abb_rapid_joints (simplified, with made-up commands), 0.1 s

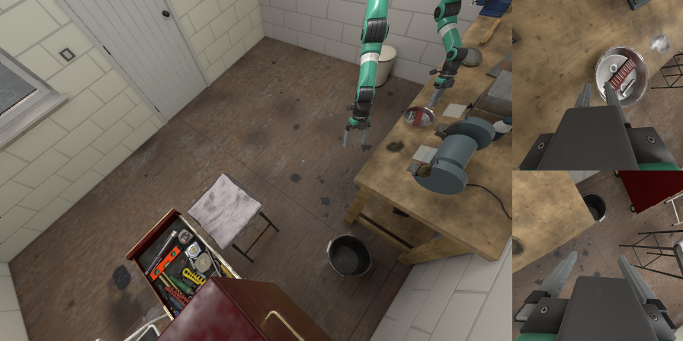R joints 27 58 4 0 -41 -27, 488 -449 169, 31 -16 -94, -3 -99 16, 80. L joints -13 1 75 15 -50 13, 349 73 70, 40 -29 -87, 5 -94 34, 26. Torso joints 557. Base. Camera 1021 -875 1106, -51 -7 -86, 23 95 -21
T_ROB_R: MoveAbsJ [27.1,57.6,3.8,0.0,-41.1,-27.0], v10, fine, tool0;
T_ROB_R: g_MoveTo 80.0;
T_ROB_L: MoveAbsJ [-12.6,0.9,75.1,14.9,-49.5,12.8], v10, fine, tool0;
T_ROB_L: g_MoveTo 26.2;
Set_torso [557.0];
Set_base [0.0,0.0,0.0];

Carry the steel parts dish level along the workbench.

T_ROB_L: MoveAbsJ [-12.3,0.8,75.3,14.8,-49.6,13.5], v30, fine, tool0;
Set_base [0.0,-0.1,0.0];
